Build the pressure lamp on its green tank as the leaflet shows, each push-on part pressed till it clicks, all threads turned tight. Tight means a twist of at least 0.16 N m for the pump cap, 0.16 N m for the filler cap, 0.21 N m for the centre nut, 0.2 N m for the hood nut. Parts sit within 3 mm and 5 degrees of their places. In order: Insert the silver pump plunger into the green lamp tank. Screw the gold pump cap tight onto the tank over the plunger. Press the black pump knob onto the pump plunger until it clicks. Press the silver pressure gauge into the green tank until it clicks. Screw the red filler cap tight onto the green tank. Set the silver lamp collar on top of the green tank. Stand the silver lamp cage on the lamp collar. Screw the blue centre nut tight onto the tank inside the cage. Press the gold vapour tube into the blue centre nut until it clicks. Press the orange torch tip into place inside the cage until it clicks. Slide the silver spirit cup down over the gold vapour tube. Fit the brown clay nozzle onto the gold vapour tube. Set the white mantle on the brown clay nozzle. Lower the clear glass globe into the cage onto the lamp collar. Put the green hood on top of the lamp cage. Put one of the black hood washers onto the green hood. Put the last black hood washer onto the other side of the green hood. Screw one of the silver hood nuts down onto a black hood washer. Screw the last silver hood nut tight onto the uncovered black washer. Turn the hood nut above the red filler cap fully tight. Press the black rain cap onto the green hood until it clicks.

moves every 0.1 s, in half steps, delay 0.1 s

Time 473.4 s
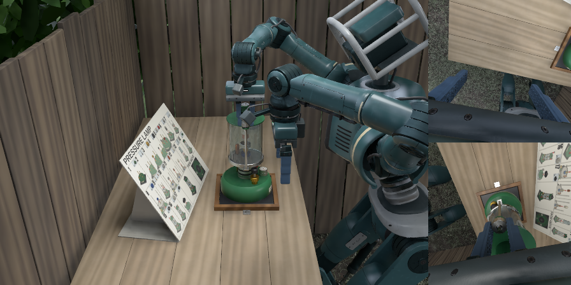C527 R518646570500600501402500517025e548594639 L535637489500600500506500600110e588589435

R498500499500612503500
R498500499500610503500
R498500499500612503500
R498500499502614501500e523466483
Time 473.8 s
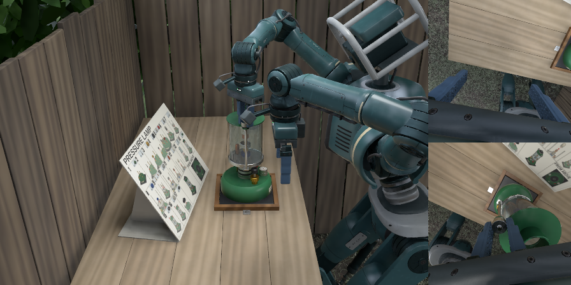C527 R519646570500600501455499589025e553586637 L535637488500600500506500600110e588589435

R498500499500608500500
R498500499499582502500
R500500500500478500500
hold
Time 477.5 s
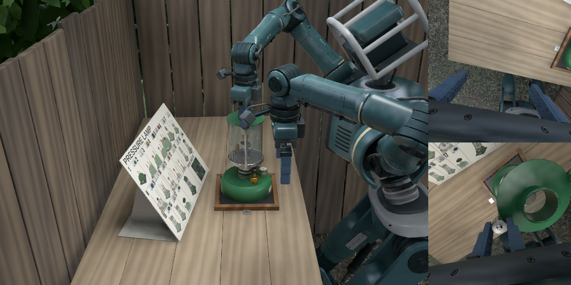C527 R519646570500600501544499590033e558580633 L535637488500600500506500600110e588589435

hold
hold
hold
R501470506500494500500
R502442514500488500500
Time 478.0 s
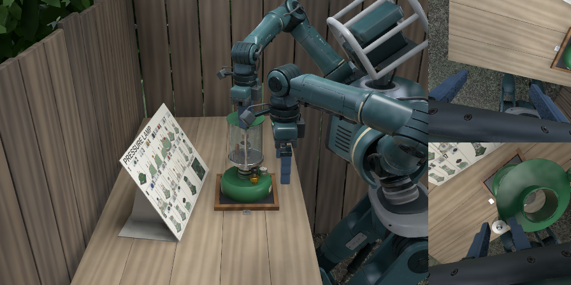C527 R519646570500600501545499589034e558580633 L535637488500600500506500600110e588589435

R502438527500478500500
R502452540500468500500
R502462547500464500500
R502466547500462500500e519506535
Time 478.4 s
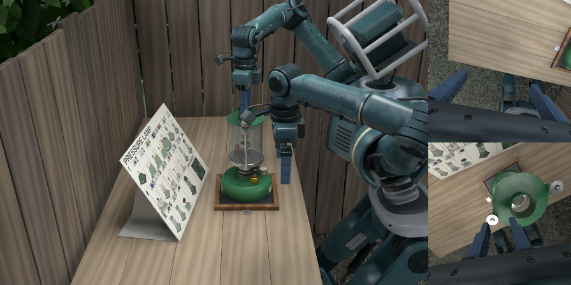C527 R519634575500600501530499595034e561579638 L535637488500600500506500600110e588589435

R502472547500462500500
R502482547500462500500
R502496547500464500500
R502508547500464500500
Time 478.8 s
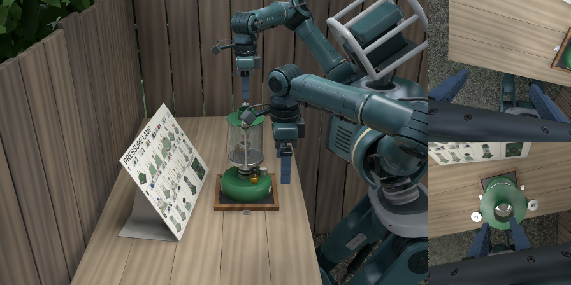C527 R519628587499600501498499600034e565583648 L535637488500600500506500600110e588589435

R502518547500462500500
R503526545500462500500
R503532545500464500500
R502536544500466500500
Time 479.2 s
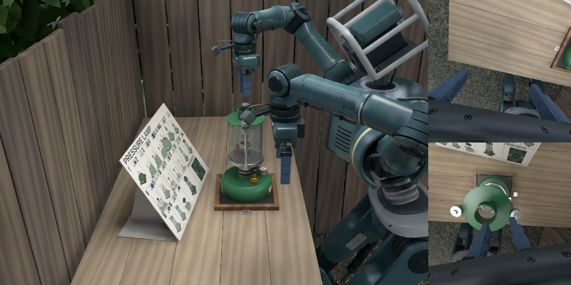C527 R520632596499600500474500597034e566587655 L535637488500600500506500600110e588589435

R502538534503472500500
R502540524503482500500e505516519
R501542511500490500500
R500540503
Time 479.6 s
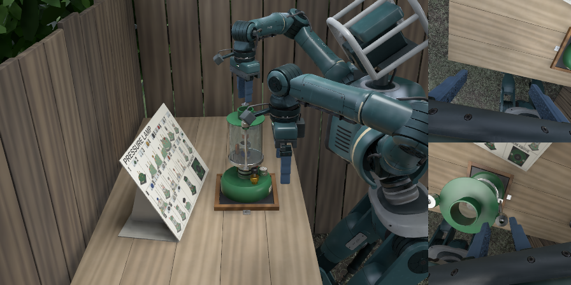C527 R520641604499600501454499589034e567594662 L535637488500600500506500600110e588589435

R500526500
hold
R500500500
hold
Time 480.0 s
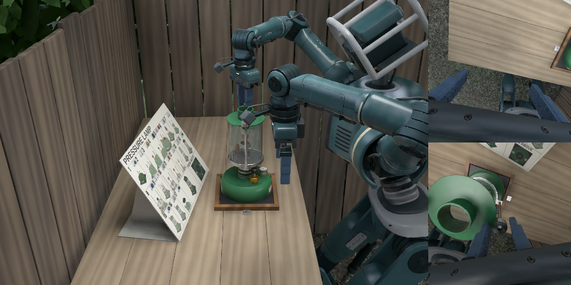C527 R520645604499600501453499588034e567595663 L535637488500600500506500600110e588589435

R500500500500500500495
hold
R500500500500494500500
R500500500500460500500
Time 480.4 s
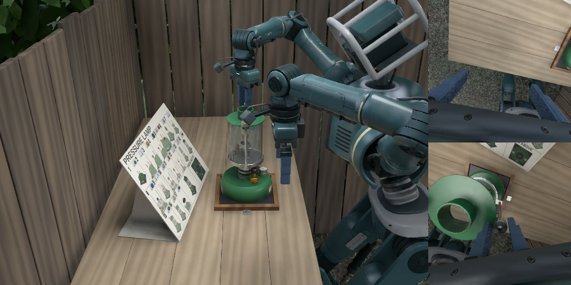C527 R520645604499600501453499588029e567595663 L535637488500600500506500600110e588589435

R500500500500422500500
R500500500500404500500e492514504
R500500500500400500500
R500500500500398500500
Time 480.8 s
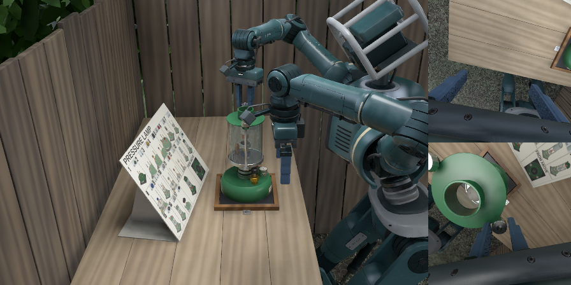C527 R520645604499600501413499549029e565598664 L535637488500600500506500600110e588589435

R500500500500400500500
R499500502500402500500e493512502
R500500500500400500500
R500500500500398500500
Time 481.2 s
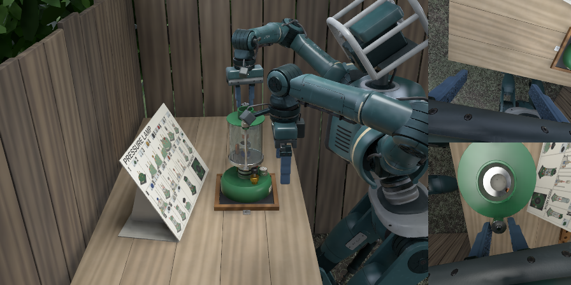C527 R520645604499600500403499477029e563602665 L535637488500600500506500600110e588589435

R500500500500414500488
R500500500500488500500e500498500
R500500500502566501500
R498500499502604501500
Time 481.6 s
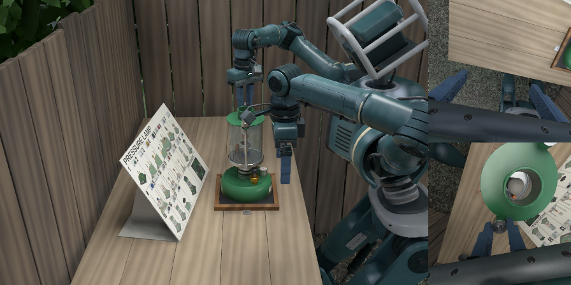C527 R520645604499600501410500456024e562603665 L535637488500600500506500600110e588589435

R498500499500614500500e511480496
R498500499500612500500
R498500499500608500504
R498500499499582502500e511484496
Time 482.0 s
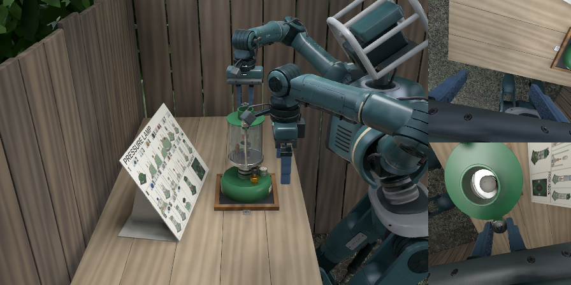C527 R520645604500600501404499527024e564600664 L535637488500600500506500600110e588589435

R498500499499554502500
R498500499500540500500
R498500499500538500500
R498500499500538500500
